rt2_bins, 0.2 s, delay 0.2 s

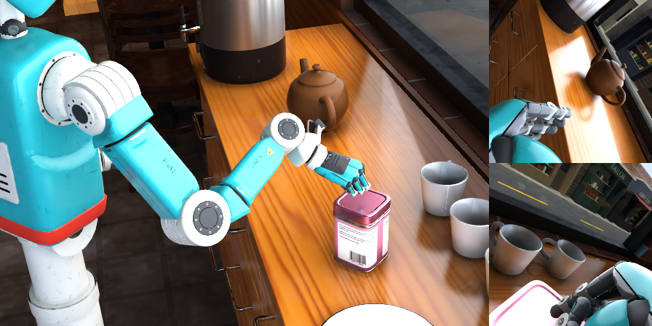R 327 -401 139, 38 -23 -89, -1 -97 25, 0, tips 14 29 54, 12 30 82, 4 29 49, -7 27 44, -15 25 39. L 279 2 140, 55 -83 8, -77 -47 43, 63, tips 10 8 81, 14 -69 82, 3 -70 83, -8 -70 80, -19 -69 68. Camera -611 -863 808, 69 51 -51, 56 -82 -7

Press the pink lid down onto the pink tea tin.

0 128 128 125 113 145 140 255 128 128 128 128 127 128 128 128 128 128 128 128 128 128 128 128 128 128 128 128 128 0 128 128 128 128 128 128 128 128 128 128 128 128 128 128 128
